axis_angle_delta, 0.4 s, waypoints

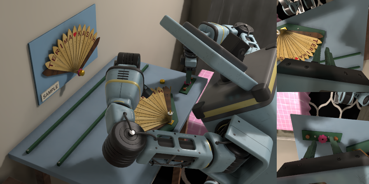R 383 -308 845, 0 0 -100, -31 95 0, 44. L 460 178 944, 0 -1 -100, 50 87 -1, 14. Base. Camera 45 1042 1700, 33 -75 -57, -91 -42 3

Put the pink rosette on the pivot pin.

right position: -0.1 -0.1 -1.9; rotation: -0.45 -0.18 -0.87 0.2
left position: 0.0 0.0 0.0
base: 0.0 0.0 0.0
